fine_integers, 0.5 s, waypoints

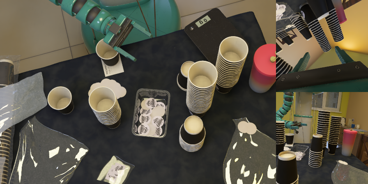R 544 18 202, 75 65 11, -65 72 24, 85. Camera 1209 -1 1596, -34 -1 -94, 18 98 -8
54393,1794,20170,-3476,14730,7747,8476

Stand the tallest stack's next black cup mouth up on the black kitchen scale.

68103,6160,18769,-5073,17567,6639,8476
